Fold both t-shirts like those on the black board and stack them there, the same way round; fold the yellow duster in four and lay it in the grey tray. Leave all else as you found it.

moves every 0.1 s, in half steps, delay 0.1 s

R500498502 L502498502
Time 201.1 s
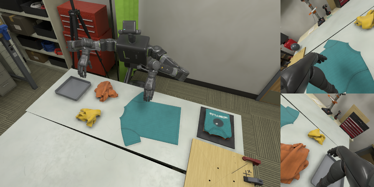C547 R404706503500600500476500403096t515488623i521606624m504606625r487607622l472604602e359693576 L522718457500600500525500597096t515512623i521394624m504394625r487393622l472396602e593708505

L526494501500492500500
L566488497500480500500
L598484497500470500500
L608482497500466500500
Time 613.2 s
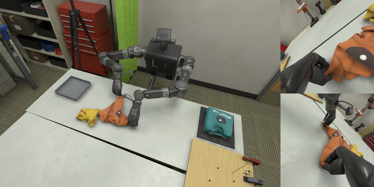C547 R468746481500600500502500400000t515542625i519555626m505547626r487547622l473549610e425718569 L495750414499600500530500595010t515467624i521442625m504443625r488441622l472439609e581700454

L504506506t500495500i500506500m500505500r500505500l500506500
L504506504t500494500i500506500m500505500r500505500l500506500
Lt500493500i500507499m500505500r500505500l501506500
Lt500497499i500503499m500506499r500505500
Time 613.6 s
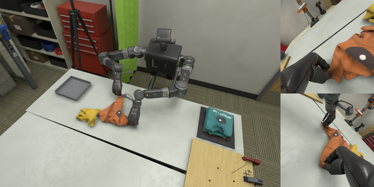C547 R468746481500600500502500400000t515542625i519555626m505547626r487547622l473549610e425718569 L495750415499600500530500595003t515464625i521446627m504447626r488448622l472447609e582700454

Lt500488496i499508497m500504498
Lt502476491i498515494m501506496
Lt503465485i498520491m501509495
Lt504463483i498522491m501510495
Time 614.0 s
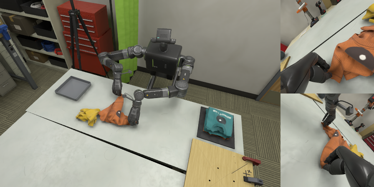C547 R468746481500600500502500400000t515542625i519555626m505547626r487547622l473549610e425718569 L495750415499600500530500595002t515464626i521447626m504448626r488452622l473451609e582700454

hold
hold
hold
R502488498 L510492500500502500500
R500480494 L518478499500504500500
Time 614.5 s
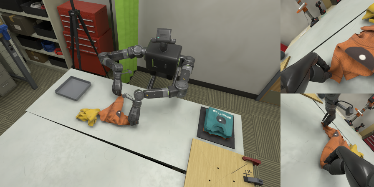C547 R468746481500600500502500400000t515542625i519555626m505547626r487547622l473549610e425718569 L495750415499600500530500595001t515464626i520448626m504448626r488452622l473451609e582700454

R500472490 L522464497500506500500
R500472492 L522458497500506500500
R498472492 L520458499500506500500
R498476492 L520460499500506500500
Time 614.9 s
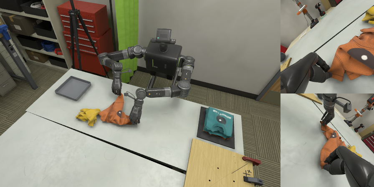C547 R468742479500600500502500400000t515542625i519555626m505547626r487547622l473549610e425718566 L498745414500600500533500594001t515464626i520448626m504447626r488452622l473451609e586697453

R498474490 L520460497500508500500
R500476492 L520464497e518480497
R500482496 L514476499502504500500
hold
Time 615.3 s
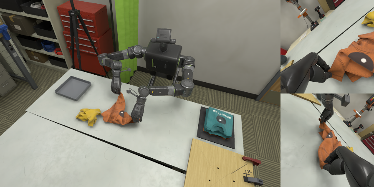C547 R467737477500600500502500400000t515542625i519555626m505547626r487547622l473549610e426717563 L502737414500600500537500593001t515464626i520448626m504447626r488452622l473451609e590694452

hold
L502498502
R502498500
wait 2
R504498500 L504498500
hold
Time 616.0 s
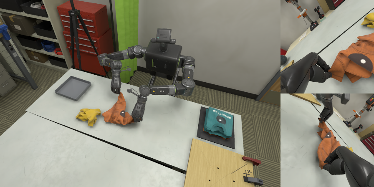C547 R467736477500600500502500400000t515542625i519555626m505547626r487547622l473549610e426717563 L502736414500600501538499592001t515464626i520448626m504447626r488452622l473451609e591693452

hold
hold
R499480486498500500500 L518482499498504500500
R495462472 L532464494496508500500
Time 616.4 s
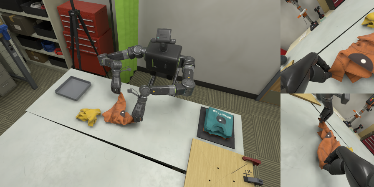C547 R467736477500600500502500400000t515542625i519555626m505547626r487547622l473549610e426717562 L503736414500600501538499592001t515464626i520448626m504447626r488452622l473451609e591693452

R494448462496500502500 L543452490496510502500
R494450462 L543454490496510502500
R492450464496500502500 L541454490496510502500
R492450464 L539454490496510500500
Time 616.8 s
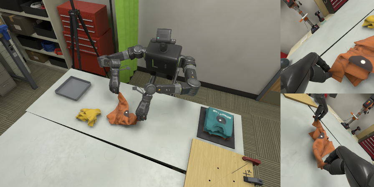C547 R465727469500600498502498400000t515542625i519555626m505547626r487547622l473549610e427716555 L510728411499600498544503590001t515464626i520448626m504447626r488452622l473451609e598690450

R494450464496500502500 L541454490498510500500
R494450464496500502500 L541454490498508502500e536482500
R494452464496500502500 L543454490498508502500e538480502
R494450464496500502500 L540456492496510502500
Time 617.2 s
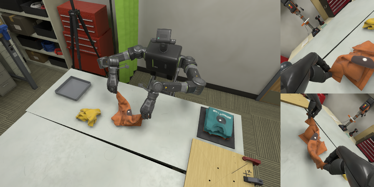C547 R463718462499600495502495400000t515542625i519555626m505547626r487547622l473549610e428713546 L517719409498600496550505587001t515464626i520448626m504447626r488452622l473451609e606687450

R494450464496500502500 L540452492496510500500
R494450464496500502500 L540456492496510500500
R492450464496500502500 L541454490498510500500
R492450464496500502500 L541454488498510502500
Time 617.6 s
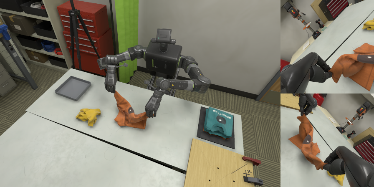C547 R461709454498600493502493400000t515542625i519555626m505548626r487547622l473549610e431709538 L525711407498600493555507583001t515464626i520448626m504447626r488452622l473451609e613684451

R494456466494500504500 L537456486496508502500
R494460468494502504500 L533456482494506502500
R495462472494502504500 L529458479492504502500
R495462472494502502500 L531458478492504502500
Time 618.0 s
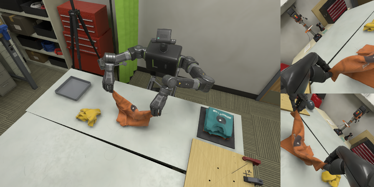C547 R459701447496599490502490401000t515542625i519555626m505548626r487547622l473549610e433705531 L532703403496599490560510580001t515464626i520448626m504447626r488452622l473451609e619682451

R495460472492502502500 L531458478492504502500
R495460470492502502500 L531458478494506502500
R493460472492502504500 L529458477492506502500e514484507
R493462472 L529458477492506502500e514486507
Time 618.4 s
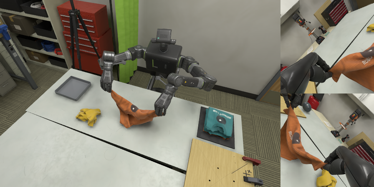C547 R458693441495599486501486401000t515542625i519555626m505547626r487547622l473549610e436700527 L537695398495599486562514577001t515464626i520448626m504447626r488452622l473451609e622681452

R493462472494500502500 L529456479492504502500
R495462470492502502500 L531458478494504504500
R495462472492502504500 L531458478492504504500
R495460472492502504500e517470481 L531458478492506502500
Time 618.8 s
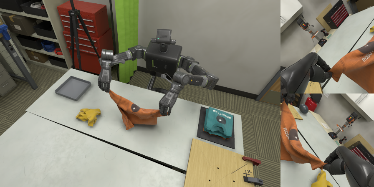C547 R456686435494598482500482402000t515542625i519554626m505547626r487547622l473549610e439696522 L543687393492598481564519574001t515464626i520448626m504447626r488452622l473451609e625678453

R493460472 L529458479492506502500
R493462472492502502500 L527458479494504502500
R495464476492502502500 L521460483492504502500
R495464480492500504500 L515460487492504502500
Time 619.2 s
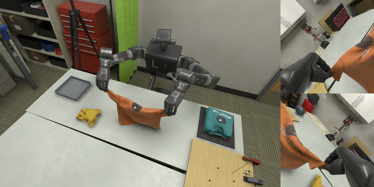C547 R455679429492597477500477403000t515542625i519554626m505547626r487547622l473549610e442690519 L548679388491597477566524571001t516463626i520448626m504447626r488452622l473451609e626676454

R495464486494500504500 L508462490492504502500
R495464486494500502500 L508462490492502502500
R495464484494500502500 L506462490492502502500
R495464484492500502500 L508462490492502502500
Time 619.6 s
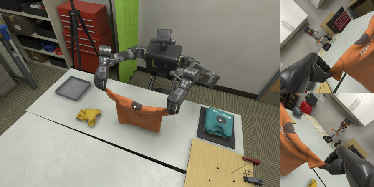C547 R454673425491596474500474404000t515542625i519554626m505547626r487547622l473549610e445686516 L550672385489595472568528568001t516463626i520448626m504447626r488452622l473451609e626674455

R495464484492500504500 L508462490494504502500
R495464484 L508464490494504502500
R495464484494500502500 L508462490492502502500
R497468486494500502500 L508464492492502502500
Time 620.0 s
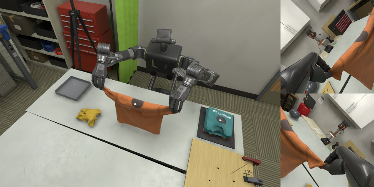C547 R452666421489595470501470405000t515542625i519554626m505547626r487547622l473549610e448682514 L551665383487594468569532565001t516463626i520448626m504447626r488452622l473451609e624672455

R496478492 L506476494
hold
hold
hold
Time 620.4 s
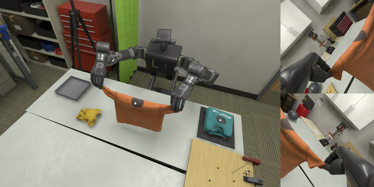C547 R452663419488594468501468405000t515542625i519554626m505547626r487547622l473549610e451679513 L552662381487593465569534564001t516463626i520448626m504447626r488452622l473451609e622670456

hold
hold
hold
L500496504
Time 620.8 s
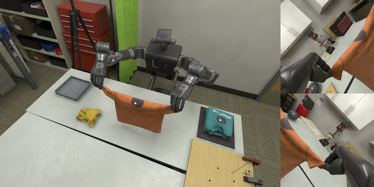C547 R452663419488594468501468405000t515542625i519554626m505547626r487547622l473549610e451679513 L552662381487593465569534564001t516463626i520448626m504447626r488452622l473451609e622670456

R500498506
hold
L500498504
hold
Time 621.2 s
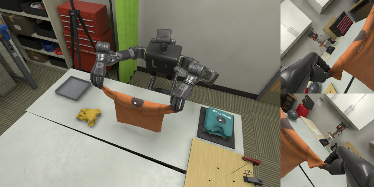C547 R452663419488594468501468405000t515542625i519554626m505547626r487547622l473549610e450679513 L552661381487593465569534564001t516463626i520448626m504447626r488452622l473451609e622670456

hold
hold
hold
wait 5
R495500488496500502500 L494500490498500502500
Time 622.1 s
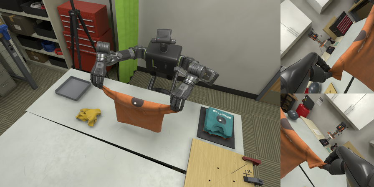C547 R452663419488594468501468405000t515542625i519554626m505547626r487547622l473549610e450679513 L552662381487593465569534564001t516463626i520448626m504447626r488452622l473451609e622670456

R489502473494500502500 L489502475494500502500
R486504463494500502500 L484506465492500502500e472502495
R486504463494500502500 L484506463492498504500e474500495
R488502465492500504500 L486502465492498504500
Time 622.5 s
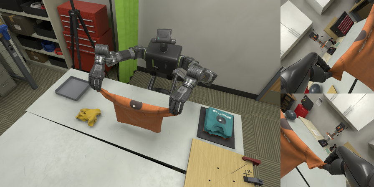C547 R449664413487593465501465406000t515542625i519554626m505547626r487547622l473549610e452679512 L549663376486592462569537563001t516463626i520448626m504447626r488452622l473451609e620670455

R488504467492500504500 L486504467492498504500
R488502465490500504500 L484502467492500504500
R488502467492500504500 L486504467492500504500
R489504471492500504500 L489504471492500504500
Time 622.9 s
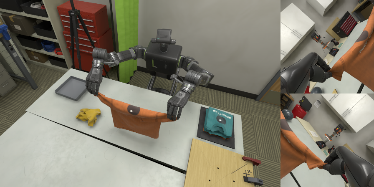C547 R447664406485591460502460408000t515542625i519554626m505547626r487547622l473549610e456678509 L546664369484589458567541562001t516463626i520448626m504447626r488452622l473451609e614671454

R491502476492500502500 L491504478492498502500
R493504480492502502500 L493504480494498502500
R493504482492500502500 L491504482494500502500
R493504482494500504500 L491504482492500504500
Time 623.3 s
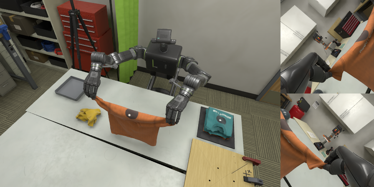C547 R445665400484588456502456410000t515542625i519554626m505547626r487547622l473549610e459678507 L544665363483587454566545560001t516463626i520447626m504447626r488452622l473451609e610671454

R491504484494500504500 L495504482492500504500
R498500490 L496502490
R500500498
hold
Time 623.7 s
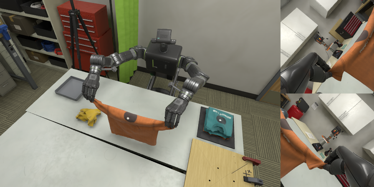C547 R443666397482587453504453412000t515542625i519554626m505547626r487547622l473549610e460678505 L543666359481585451565548558001t516463626i520447626m504447626r488452622l473451609e607673454

hold
hold
R503506512502500498500 L504506510502500498500
R505514518504500498500 L505514518504500498500
